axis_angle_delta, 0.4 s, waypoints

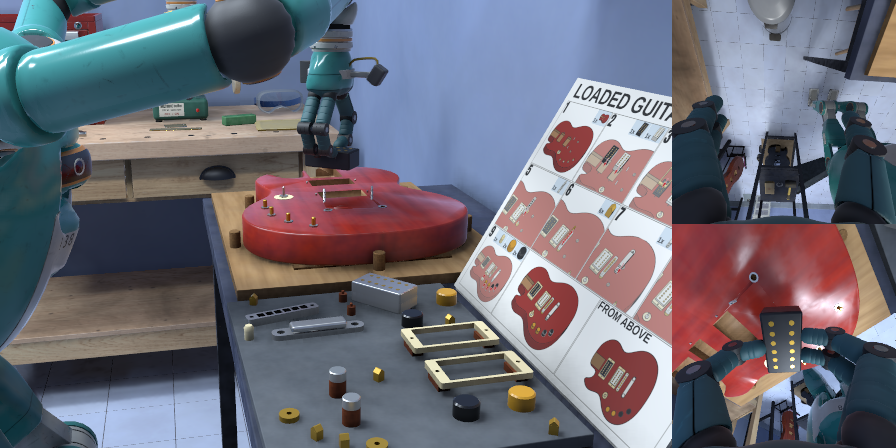R 521 -95 983, -1 -2 -100, -60 -80 2, 33, tips 0 -26 129, 12 24 131, -12 24 130. L 341 417 1026, 0 0 -100, 0 -100 0, 126, tips 0 75 145, 12 -74 147, -12 -74 147. Base. Camera 287 -1158 1209, 21 93 -29, 98 -22 0

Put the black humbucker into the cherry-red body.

right position: 1.4 9.9 -0.7; rotation: 0.01 0.00 1.00 25.3; gripper: 1.8; thumb: 0.0 0.8 -0.3; index: 0.0 -0.6 -0.2; middle: 0.0 -0.6 -0.2
left position: 0.0 0.0 0.0; rotation: -0.95 -0.30 0.03 0.1
base: 0.0 0.0 0.0
